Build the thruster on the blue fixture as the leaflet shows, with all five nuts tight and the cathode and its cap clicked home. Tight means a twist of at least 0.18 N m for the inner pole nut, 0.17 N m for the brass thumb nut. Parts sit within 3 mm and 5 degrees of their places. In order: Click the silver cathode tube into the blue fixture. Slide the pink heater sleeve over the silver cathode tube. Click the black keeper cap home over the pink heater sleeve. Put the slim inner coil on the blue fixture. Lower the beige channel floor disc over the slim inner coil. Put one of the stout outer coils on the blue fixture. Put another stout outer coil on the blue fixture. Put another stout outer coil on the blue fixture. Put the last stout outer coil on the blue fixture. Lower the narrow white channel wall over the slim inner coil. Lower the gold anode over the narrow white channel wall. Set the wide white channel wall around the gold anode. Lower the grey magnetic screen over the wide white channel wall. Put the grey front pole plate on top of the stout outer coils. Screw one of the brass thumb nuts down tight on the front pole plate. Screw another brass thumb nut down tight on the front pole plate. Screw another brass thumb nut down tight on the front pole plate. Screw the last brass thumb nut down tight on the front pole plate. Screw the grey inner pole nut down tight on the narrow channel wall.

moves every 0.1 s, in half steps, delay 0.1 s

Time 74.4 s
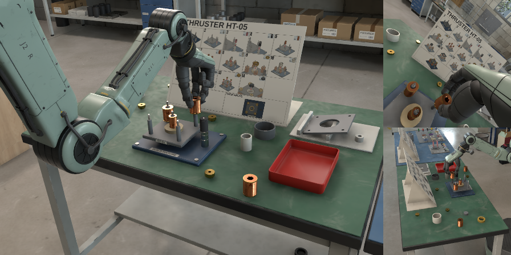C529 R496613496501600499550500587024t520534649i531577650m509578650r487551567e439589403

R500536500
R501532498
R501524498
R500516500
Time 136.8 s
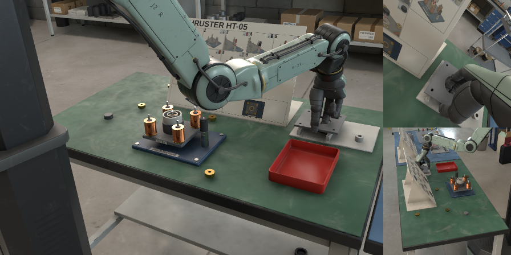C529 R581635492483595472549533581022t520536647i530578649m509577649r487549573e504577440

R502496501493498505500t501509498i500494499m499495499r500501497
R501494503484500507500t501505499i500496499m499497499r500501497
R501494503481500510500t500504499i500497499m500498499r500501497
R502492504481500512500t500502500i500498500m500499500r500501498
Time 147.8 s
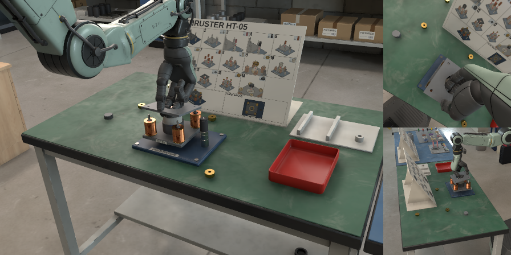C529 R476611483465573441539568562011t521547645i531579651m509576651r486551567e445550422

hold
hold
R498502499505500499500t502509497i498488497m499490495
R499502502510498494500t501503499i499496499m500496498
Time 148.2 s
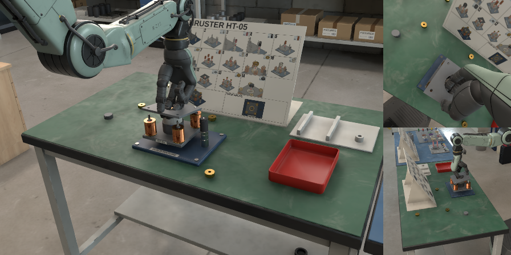C529 R476612483465573442539568562011t521547645i531579651m509576651r486551567e444551421

R497498501513498494500t500500499i500501500m500501500
R497496501513498494500t499500500
R497494501513498494500t499499500i500500499m500501499
R498492499513498494500m500500499
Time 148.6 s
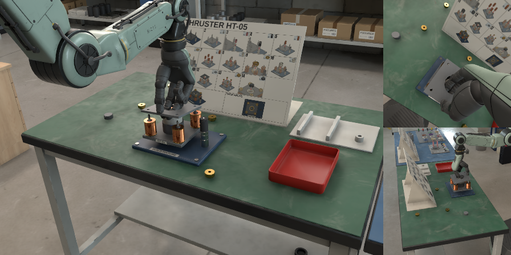C529 R476612483469580448542560568015t521546645i531582651m509578652r486551567e441554416

R498492499513498494500t499497501i500501500m500501499
R498492499516498493500t499488502i500503499m499505498r500499503
R498496499516498493500t498479503i500506499m499508497r500497507
R498498499513498494500t498474503i500506498m499508496r500498509
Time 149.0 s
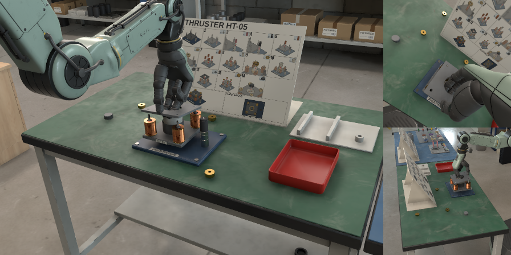C529 R475612483474586456544551574026t521540646i531587651m509585652r487551569e438557409

R499498502513500494500t499482502m499506497r500498508
R502502501510500494500t500496501r500500505
R500502500506498497500t500503500i500498500m500498500r500500503
Rt500505500i500496501m500497501
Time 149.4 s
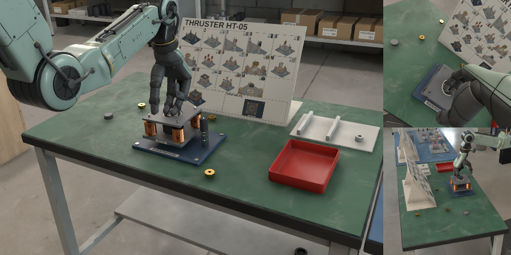C529 R476612484479590463545543578052t519521649i531592649m508591648r487548578e435559405

Rr500500501
Rt500501500m500498501
R498500503t500499500i500501500m500501501
R486494517502502497500
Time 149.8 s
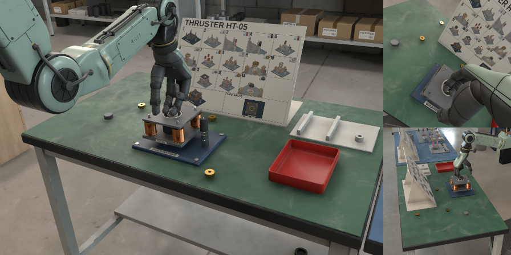C529 R476612484479591464545542579044t519524648i531588650m508588649r487549579e435559405

R470490536506502494500m500501500
R447496560510502494500
R431502580514504492500
R423510590515504490500
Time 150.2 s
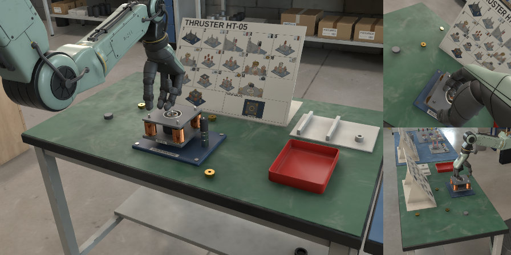C529 R467611494482593469548536580047t519523649i531589650m508589650r487549579e432558409

R422514591515504490500
R422518591516504488500
R423520590518504489500
R423522590518504489500
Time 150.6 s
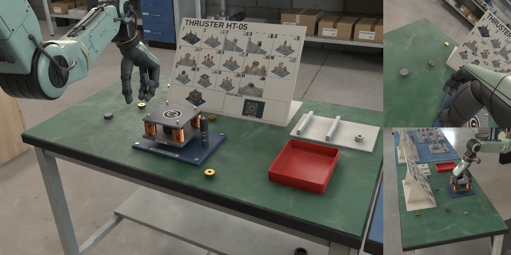C529 R451615515489597479553523581047t519523648i531589650m508589650r487549579e426556417

R423524590515504490500
R423522590513502489500
R425520586513500489500
R435518573510500490500
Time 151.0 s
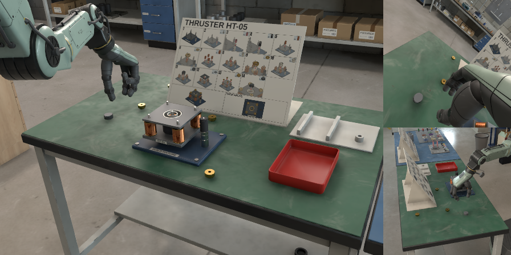C529 R434620536497599489556511582047t519523648i531589650m508589650r487549579e419549431

R449512556509500492500
R472506532
R492502509
hold
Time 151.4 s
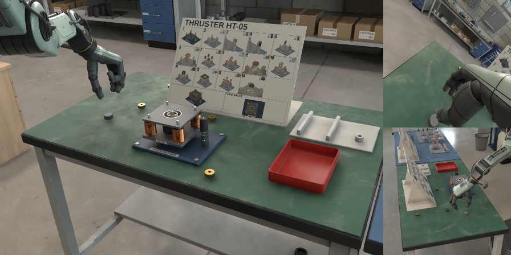C529 R425622546502600493556505582047t519523648i531589650m508589650r487549579e415543439

hold
hold
R500500500
B502500500
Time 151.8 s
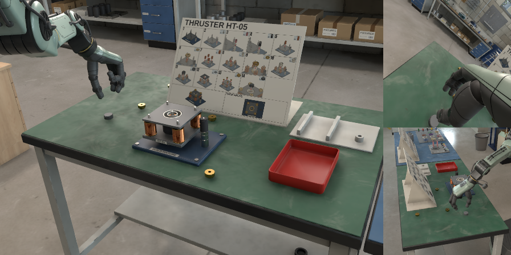C529 R426622546502600494556504582047t519523648i531589650m508589650r487549579e415544438

B510500500
B521500500
B531500500
B540500500
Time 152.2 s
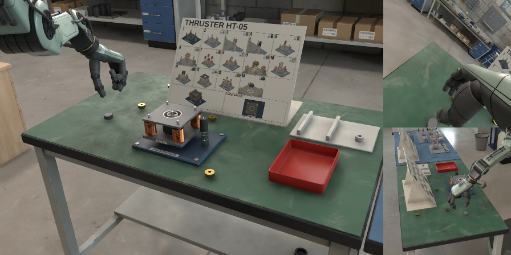C529 R429622550502600494556504582047t519523648i531589650m508589650r487549579e421544444

B547500500
B552500499
B556500499
B558500500
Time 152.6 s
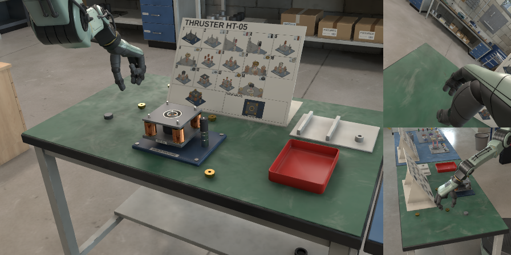C529 R445622565502600494557504582047t519523648i531589650m508589650r487549579e437544460

B557500500
B554500500
B549500500
B542500500
